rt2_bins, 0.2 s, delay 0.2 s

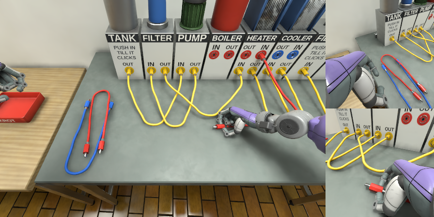R 446 -218 -3, -9 52 -85, 99 17 0, 4, tips 18 31 106, 21 56 107, 7 44 72, -10 41 65. L 425 397 192, -26 -41 -87, -96 18 21, 16, tips 17 -25 106, 17 -69 108, 6 -43 74, -10 -40 66. Base. Head 0 52. Camera 143 0 501, 62 0 -79, 0 -100 0

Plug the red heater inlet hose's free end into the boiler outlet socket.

0 128 128 128 128 128 128 255 127 123 132 127 132 133 128 128 127 128 128 127 128 128 128 128 128 128 212 128 128 128 128 128 128 128 128 128 128 128 128 128 128 128 128 128
